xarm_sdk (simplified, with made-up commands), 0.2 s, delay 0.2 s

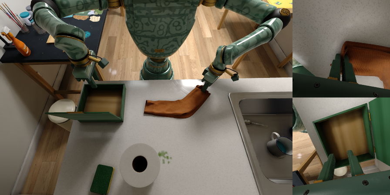R 498 -291 176, 1 1 -100, 100 -7 1, 30. L 440 221 16, 15 -15 -98, 70 -68 22, 6. Base. Camera 858 -59 662, -50 -3 -87, 0 100 -3
right.set_servo_cartesian([498.2, -290.7, 175.6, 179.6, -0.6, 86.0])
right.set_gripper_position(231)
left.set_servo_cartesian([439.7, 221.1, 15.7, 167.4, 0.2, 45.8])
left.set_gripper_position(44)
base.move(0.0, 0.0, 0.0)

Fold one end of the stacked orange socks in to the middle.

right.set_servo_cartesian([498.4, -290.7, 175.4, 179.6, -0.6, 86.0])
left.set_servo_cartesian([451.1, 204.7, 51.2, 173.3, -0.8, 41.7])
left.set_gripper_position(0)
base.move(-0.1, 0.0, 0.0)
